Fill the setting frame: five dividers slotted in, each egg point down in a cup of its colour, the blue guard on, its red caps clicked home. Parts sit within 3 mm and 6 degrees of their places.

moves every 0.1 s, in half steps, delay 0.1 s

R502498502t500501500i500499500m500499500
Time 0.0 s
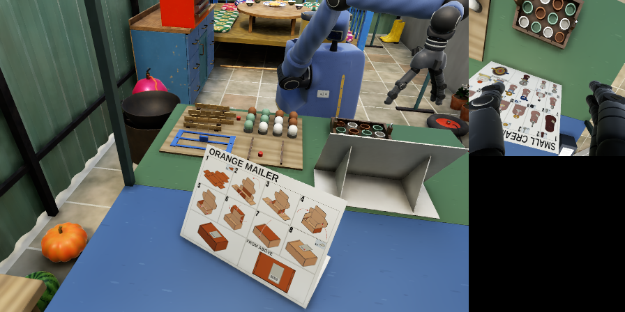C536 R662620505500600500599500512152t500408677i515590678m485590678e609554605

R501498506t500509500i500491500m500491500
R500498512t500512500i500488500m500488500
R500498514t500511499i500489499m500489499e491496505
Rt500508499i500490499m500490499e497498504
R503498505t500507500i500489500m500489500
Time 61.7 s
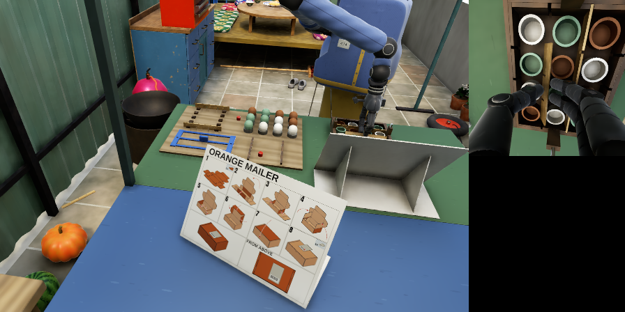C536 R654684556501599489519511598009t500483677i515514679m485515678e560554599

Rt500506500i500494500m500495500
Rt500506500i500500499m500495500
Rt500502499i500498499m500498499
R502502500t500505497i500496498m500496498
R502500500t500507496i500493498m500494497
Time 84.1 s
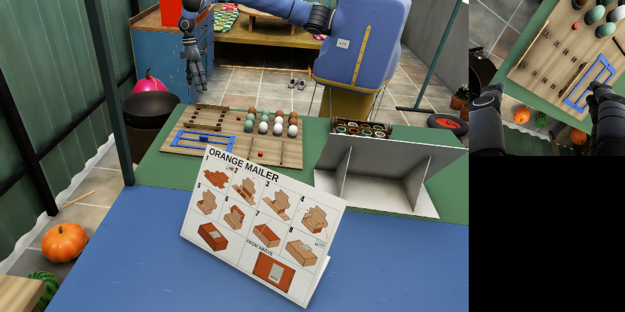C536 R459656602513597481543477413152t500408677i515591678m485590679e484566722

R516518493483474495500e490550523
R516516493480474497500e492548525
R516514493480474498500e493546527
R515510495480474500500e494548525
R513508496480474500500e495548530
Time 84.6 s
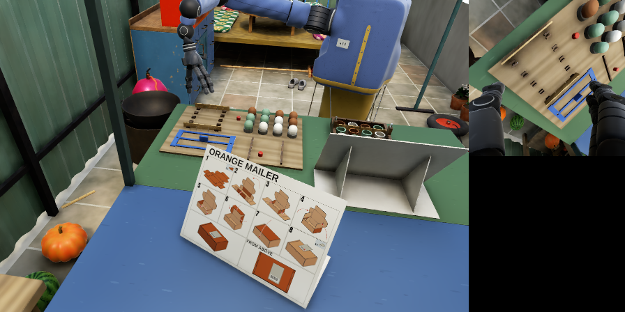C536 R463661600522593471561464430152t500408677i515591678m485590679e481577728

R511504498478474500500e497544530
R508502501477474502500e498542532
R506498503477474504500e498546532
R503496505477474506500
R501494506474476508500e504536537
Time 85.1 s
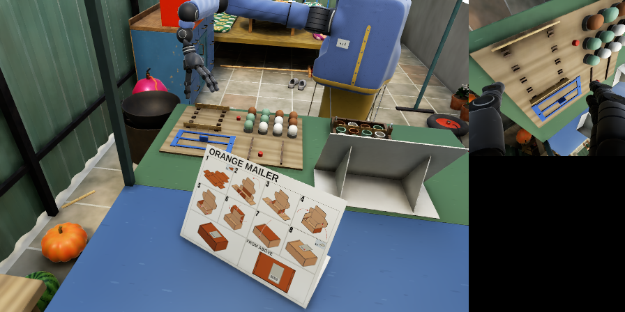C536 R465663599529587460576454454152t500408677i515591678m485590679e481588736

R498490510474476510500e503540543
R496488513474478510500e505542543
R493486515474478512500e509530540
R491484519475478514500e509528540
R488476520475478516500e509526540
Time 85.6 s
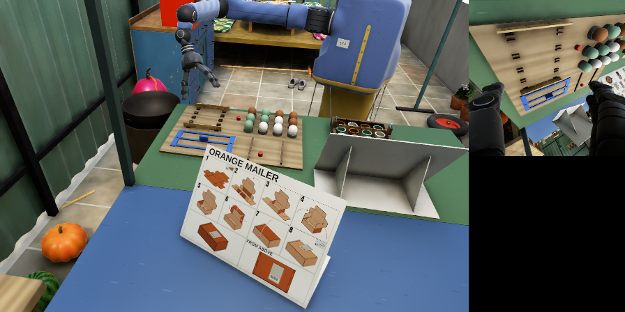C536 R463660601532578447588454486152t500408677i515591678m485590679e482598749

R488478524475480518500e512524547
R485474526474480520500e512518549
R483470529476480520500e513516543
R482468531476480522500e512516545
R482468535477482524500e516514547
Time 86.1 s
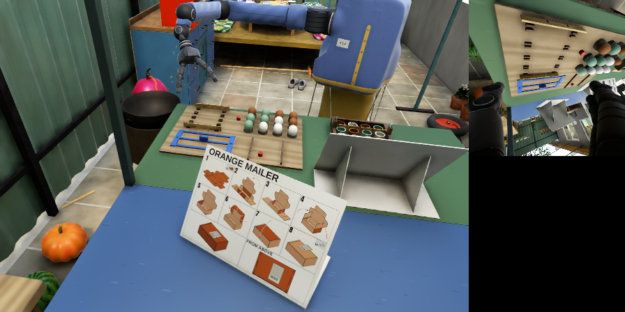C536 R458654608531570436594469512152t500408677i515591678m485590679e486603761

R479468539477482524500
R481468541479482525500
R480468545481484527500
R481468548481484529500
R481470549483482529500
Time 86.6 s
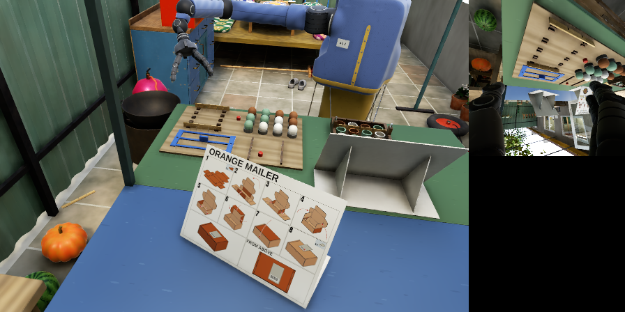C536 R452647618526564428595496531152t500408677i515591678m485590679e491602775

R483472552485482530500
R484472554487482530500e526486547
R486470554489484530500
R488470555491484531500
R491470553490482533500
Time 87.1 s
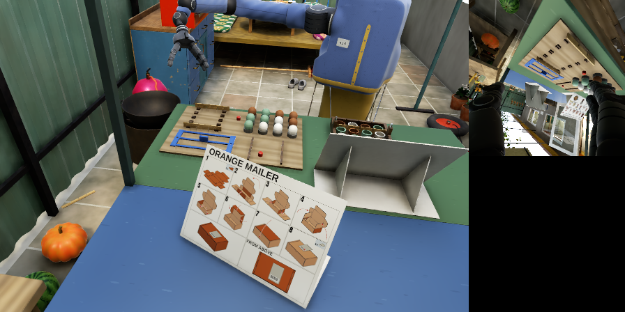C536 R447640631521561424586526544152t500408677i515591678m485590679e498599788

R491468551492480533500e525468541
R493468552494482533500e530446538
R493466554495478538500e532434540
R492460566494474544500e540426550
R493464572496472548500e544424550
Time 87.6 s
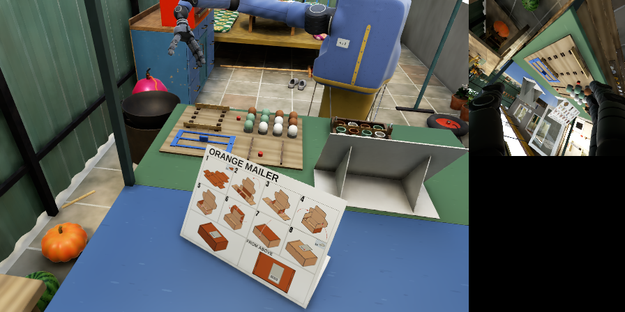C536 R444635642517561423571547552152t500408677i515591678m485590679e503592796

R492472578500472549500e545418544
R495492574505476541500e539428533
R494516570509480532500e532444526
R491536576511482528500e531448522
R490548590516484525500e535442522
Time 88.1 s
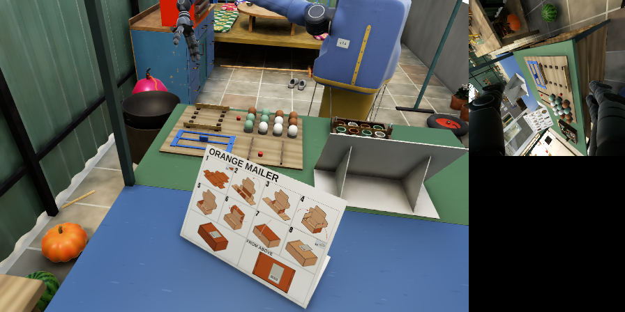C536 R442634660510568427538565566152t500408677i515591678m485590679e514574805

R494554603518486524500e536438516
R495558609521486520500
R498560613521486518500
R500562618522486516500
R503558622522488514500
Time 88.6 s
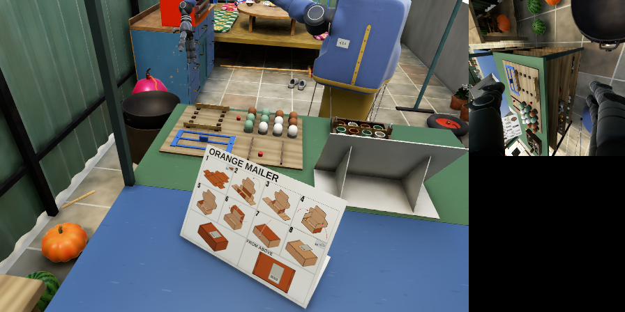C536 R439651688505580440516559579152t500408677i515591678m485590679e524558810

R506550625524488512500
R511544624524488512500
R513536622523488510500
R515530620521488508500
R518524619521488508500
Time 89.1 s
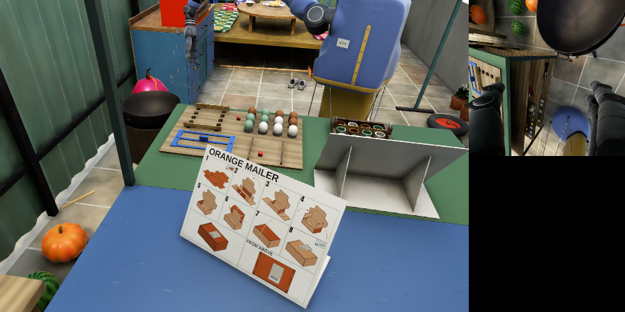C536 R440664721502590457501543590152t500408677i515591678m485590679e533543811

R520520617521488508500
R521512611519488505500
R522506605518488503500
R523502601518488503500
R525500598518490503500
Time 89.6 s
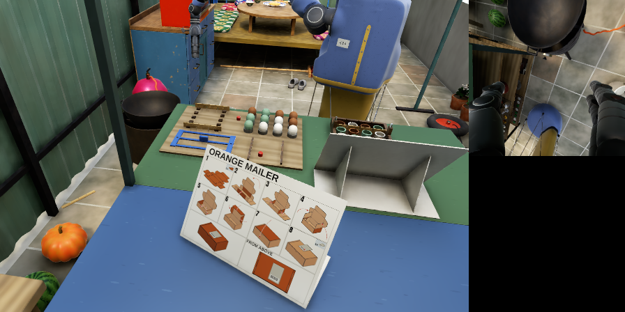C536 R444668748501595470489530595152t500408677i515591678m485590679e539532809

R526496592518490503500
R526490586516490503500
R524488581514490502500
R521488575514490502500
R522488569512492500500
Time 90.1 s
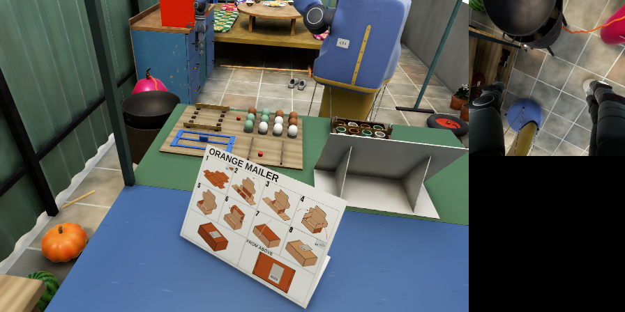C536 R450668772500599483480516597152t500408677i515591678m485590679e546521805

R521486563512492500500
R522484559512492500500
R521482552510494500500
R518484548508494499500
R515486541508494499500
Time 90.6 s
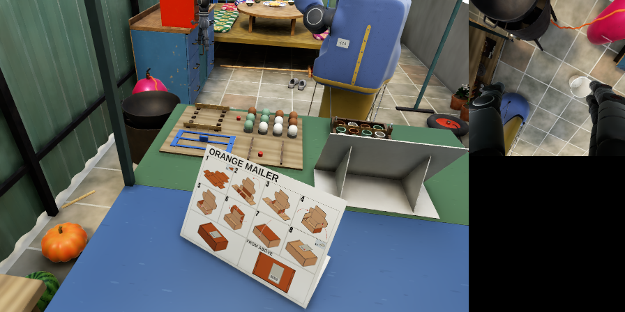C536 R455665789501600493473507596152t500408677i515591678m485590679e550514801

R514486535
R515488529506496501500
R512488524506496501500
R509490520
R506492513
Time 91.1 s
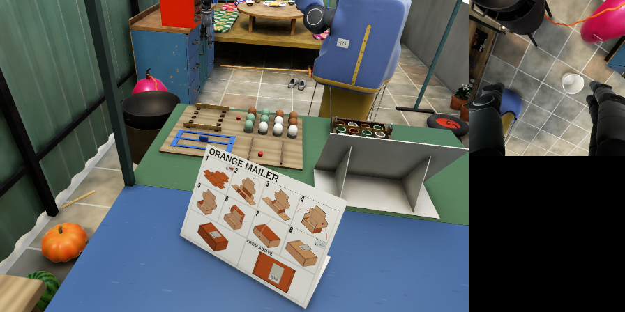C536 R458662798500600499468501595152t500408677i515591678m485590679e553509799

R505494509502498500500
hold
hold
hold
hold
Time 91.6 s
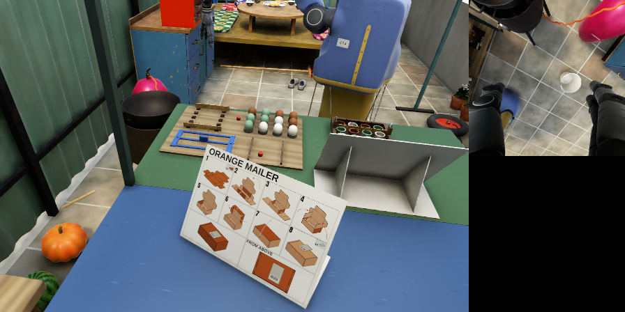C536 R458661800500600500467500595152t500408677i515591678m485590679e553509798

hold
R505496497
hold
R503496496
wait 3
B500499501
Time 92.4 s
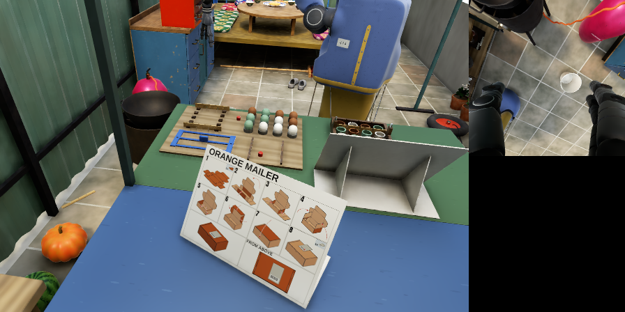C536 R459661800500600500468500595152t500408677i515591678m485590679e554508798

B501496502
B502492503
B503489505
B504487507
B505484508
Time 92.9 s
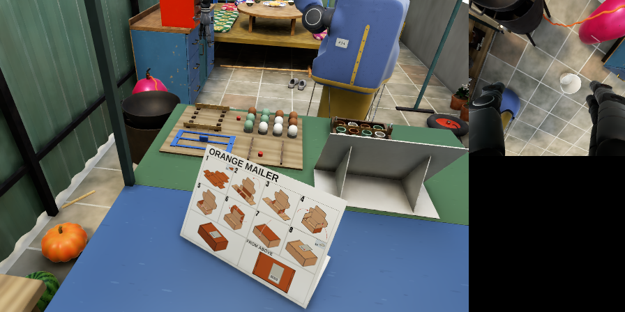C536 R454661798500600500466500594152t500408677i515591678m485590679e548509797

B506480509
B507477511
B508475512
B509473514
B509470515
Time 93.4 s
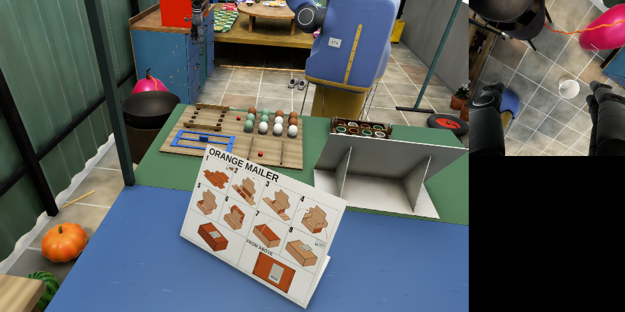C536 R441661793500600500463500593152t500408677i515591678m485590679e536509795

B510467516
B511465517
B512463518
B512461519
B513460520
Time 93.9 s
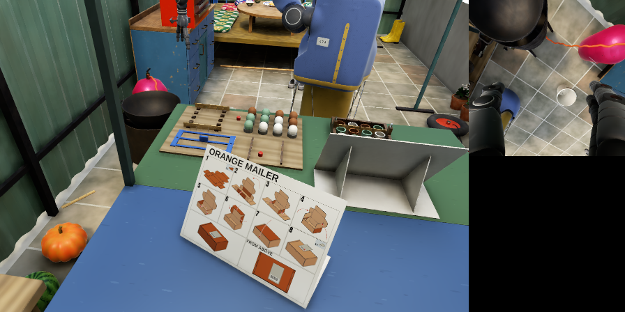C536 R416661781500600500457500590152t500408677i515591678m485590679e507508789

B513458521
B514456521
B514455522
B514455522
B515454523
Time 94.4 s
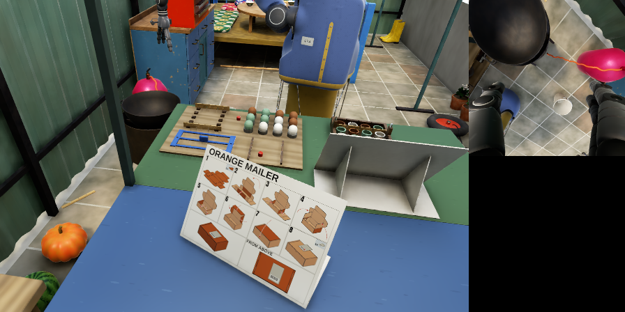C536 R387661765500600500450500587152t500408677i515591678m485590679e478508780

B515453523
B515452523
B515452524
B515452524
B515452523
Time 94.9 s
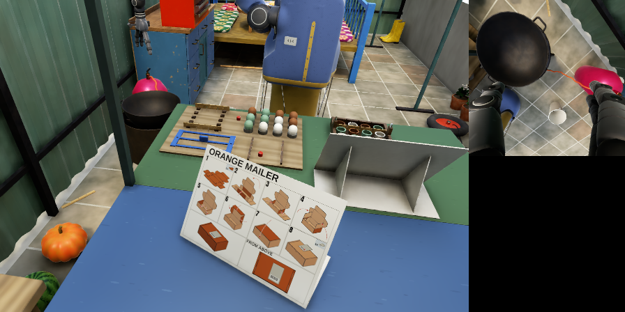C536 R358661745500600500443500582152t500408677i515591678m485590679e447508767

B515453523
B515454523
B515454523
B514455522
B514456521
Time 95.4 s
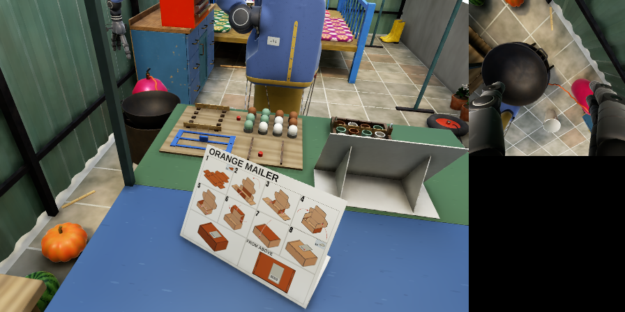C536 R331661723500600500437500577152t500408677i515591678m485590679e417508753

B513458520
B513459520
B512461519
B512463518
B511465517
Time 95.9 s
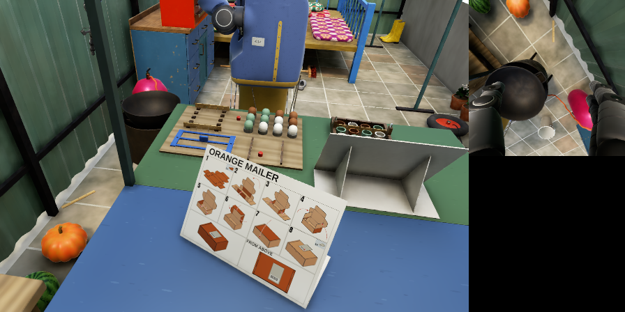C536 R310661704500600500432500573152t500408677i515591678m485590679e398508741

B510467516
B509470515
B509473514
B508475512
B507477511
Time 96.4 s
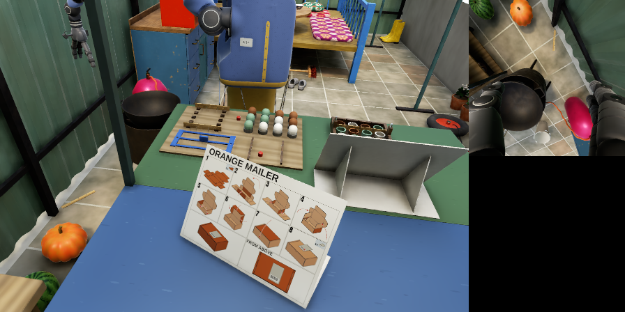C536 R292661685500600500427500569152t500408677i515591678m485590679e376508727

B506480510
B505484508
B504487506
B503489505
B502492504
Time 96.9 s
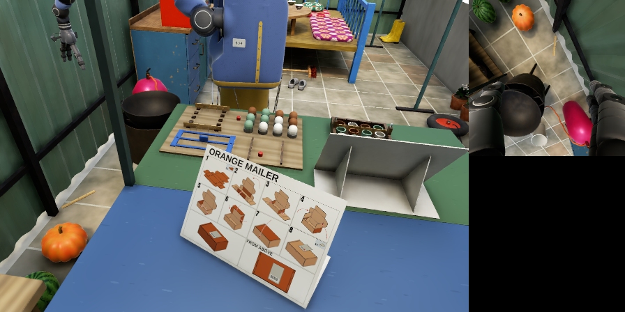C536 R284661676500600500425500566152t500408677i515591678m485590679e367508720

hold
hold
hold
hold
hold
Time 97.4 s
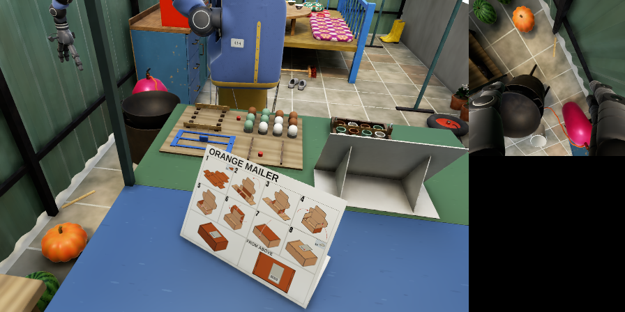C536 R283661674500600500425500566152t500408677i515591678m485590679e366508720

hold
hold
hold
hold
hold
hold
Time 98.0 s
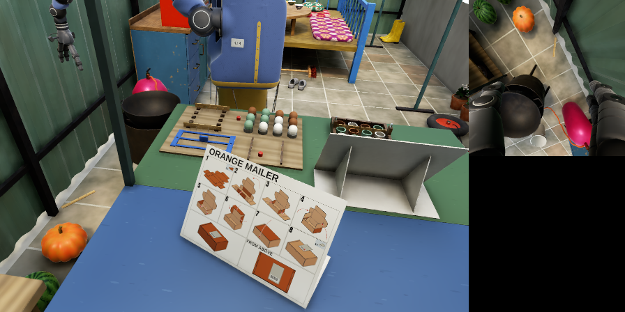C536 R283661674500600500425500566152t500408677i515591678m485590679e366508720

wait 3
R502500500t500503500i500497500m500498500
R502504500t500511500i500489500m500489500
Rt500511500i500489500m500489500
Rt500510499i500489499m500490499
Rt500508499i500490499m500491499
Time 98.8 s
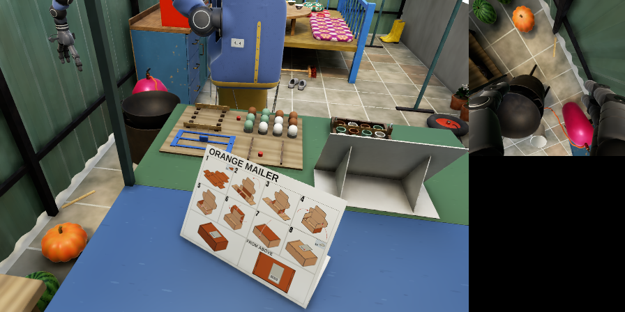C536 R283662674500600500425500566138t500419677i515579679m485579679e365509719

Rt500507499i500489499m500490499
Rt500506500i500488500m500489500
Rt500506500i500487500m500488500 B499495500
Rt500507500i500487500m500488500 B498487501
Rt500508500i500487500m500488500 B497477501
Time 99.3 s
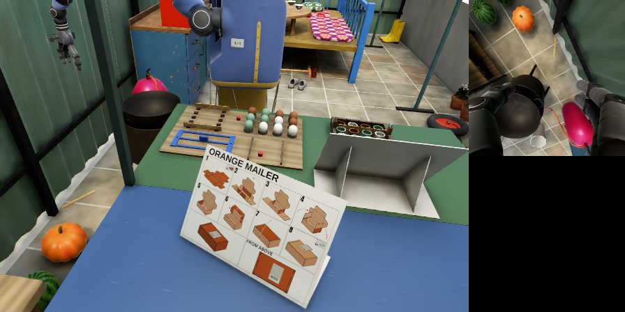C536 R282661674500600500425500566111t500429677i515562678m485563678e365509720

Rt500508500i500487500m500488500 B496471501
Rt500509500i500487495m500488499 B496470501
R504496501t500509500i500488490m500488494 B496474501
Rt500510500i500486483m500488488 B497482500
Rt500510500i500488487m500487484 B499491500
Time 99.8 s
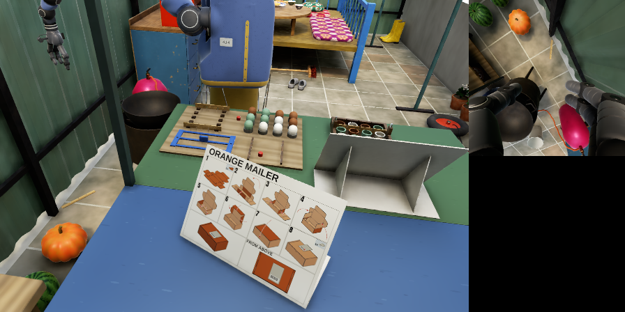C536 R267663676501600500425500566078t500442677i515541671m485544675e351509721

Rt500510498i500491492m500489488
Rt500512490i500497497m500496493
Rt500512486i500498500m500497498
Rt500512485i500499500m500497499
Rt500510490m500497500
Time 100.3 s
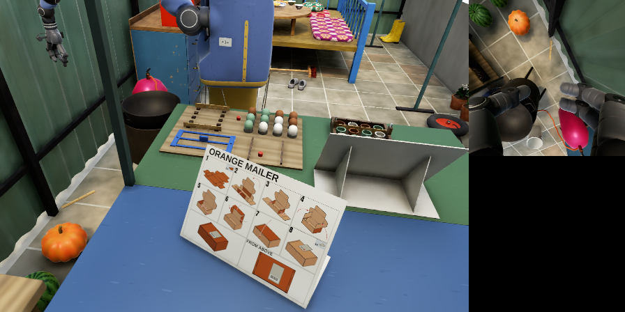C536 R267662676500600500425500566048t500461666i515530660m485532660e350509721

Rt500506501i500496499m500496499
Rt500496504i500499500m500499500
Rt500499499
Rt500501496
Rt500504496i500501500
